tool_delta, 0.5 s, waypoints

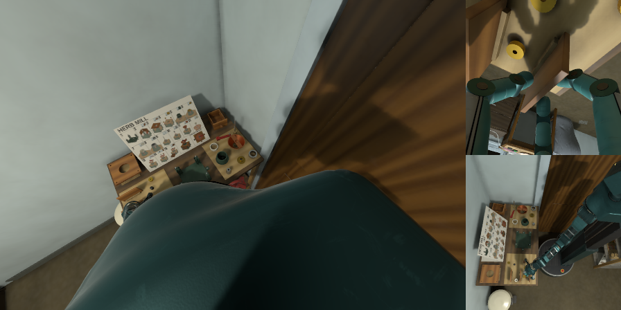R -456 819 55, -28 94 -19, 57 0 -82, 29, tips 0 -23 153, 20 11 152, -20 11 152. Base. Camera 1686, 0 89 45, 100 0 0

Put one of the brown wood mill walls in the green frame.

R500500500500500500484t500510500i493496500m507496500 B500500500
